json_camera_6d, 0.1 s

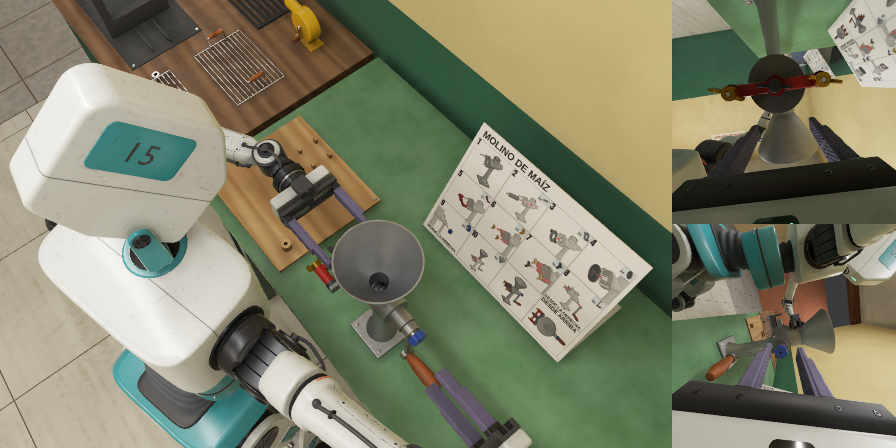R 178 277 1067, -61 -67 43, 20 -65 -73, 46. L 25 40 1143, 61 67 -43, 79 -57 23, 92. Base. Camera 2096, -9 -47 -88
{"right": {"position": [0.178, 0.277, 1.067], "rotation": [-0.770, 0.361, -0.526, 0.197, -0.650, -0.734], "gripper": 0.046}, "left": {"position": [0.025, 0.040, 1.143], "rotation": [0.087, 0.477, 0.875, 0.789, -0.569, 0.232], "gripper": 0.092}, "base": [0.000, 0.000, 0.000]}

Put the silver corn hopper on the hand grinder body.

{"right": {"position": [0.177, 0.277, 1.067], "rotation": [-0.770, 0.361, -0.526, 0.196, -0.650, -0.734], "gripper": 0.045}, "left": {"position": [0.003, 0.015, 1.159], "rotation": [0.089, 0.478, 0.874, 0.792, -0.566, 0.230], "gripper": 0.092}, "base": [0.000, 0.000, 0.000]}
